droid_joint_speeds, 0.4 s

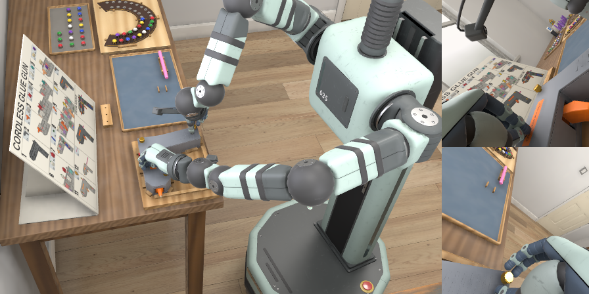R joints 130 -6 23 102 53 -52 115, 412 -208 66, 1 1 -100, -63 -78 -1, 21, tips 13 23 104, 20 56 105, 5 58 106, -8 34 55. L joints 96 11 53 82 -11 5 -77, 568 -130 62, 25 -45 -86, -40 76 -52, 0, tips 10 -41 102, 18 -39 104, 2 -44 106, -11 -42 102. Torso joints 664. Base. Camera 834 740 1096, -32 -60 -73, -90 43 4

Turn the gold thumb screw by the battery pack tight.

[0.41, -0.19, 0.02, 0.89, -0.36, 1.40, -1.10, 0.74, 0.000, 0.000, 0.000, 0.000, 0.000, 0.000, 0.000, 0.000, 0.000, 0.000, 0.000, 0.000, 0.00, 0.00, 0.00, 0.00, 0.00, 0.00, 0.00, 1.00, 0.000, 0.000, 0.000, 0.000, 0.000, 0.000, 0.000, 0.000, 0.000, 0.000, 0.000, 0.000, 0.000, 0.000, 0.000, 0.000]
